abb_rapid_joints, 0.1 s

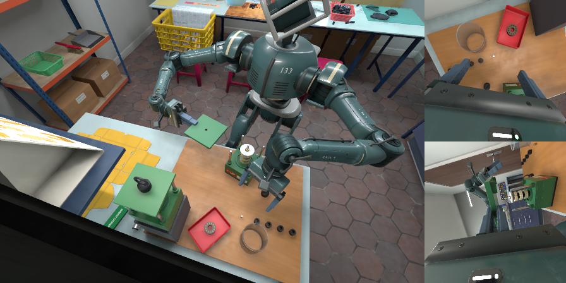R joints 70 57 -75 92 -10 58 -2, 477 -121 248, -4 100 -1, 0 -1 -100, 9. L joints 96 45 -83 94 81 -84 -141, 562 210 205, 35 -6 -93, -17 -99 0, 106. Torso joints 345. Base. Camera 823 243 816, -46 -37 -81, -61 79 -1
T_ROB_R: MoveAbsJ [69.8,57.1,-74.7,92.2,-10.4,58.4,-1.6], vmax, fine, tool0;
T_ROB_R: g_MoveTo 9.2;
T_ROB_L: MoveAbsJ [95.6,45.1,-83.4,94.0,81.4,-84.0,-140.9], vmax, fine, tool0;
T_ROB_L: g_MoveTo 106.3;
Set_torso [344.9];
Set_base [0.0,0.0,0.0];

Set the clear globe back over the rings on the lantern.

T_ROB_R: MoveAbsJ [69.7,57.1,-74.7,92.1,-10.2,58.4,-1.8], vmax, fine, tool0;
T_ROB_R: g_MoveTo 0.0;
T_ROB_L: MoveAbsJ [93.1,43.3,-84.0,83.6,80.0,-81.1,-146.9], vmax, fine, tool0;
Set_base [-0.1,0.1,0.0];
